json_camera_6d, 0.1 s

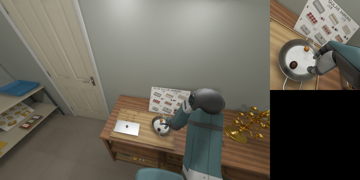R 286 330 837, -11 77 63, 38 -56 74, 18, tips 15 24 125, 15 71 126, 7 44 74. Base. Camera 890, 0 -78 -63
{"arm": {"position": [0.286, 0.330, 0.837], "rotation": [-0.920, -0.318, 0.230, 0.377, -0.555, 0.741], "gripper": 0.018, "thumb": [0.015, 0.024, 0.125], "index": [0.015, 0.071, 0.126], "middle": [0.007, 0.044, 0.074]}, "base": [0.000, 0.000, 0.000]}

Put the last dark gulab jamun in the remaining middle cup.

{"arm": {"position": [0.249, 0.334, 0.842], "rotation": [-0.947, -0.270, 0.176, 0.304, -0.565, 0.767], "gripper": 0.019, "thumb": [0.015, 0.023, 0.124], "index": [0.015, 0.071, 0.125], "middle": [0.007, 0.044, 0.075]}, "base": [0.000, 0.000, 0.000]}
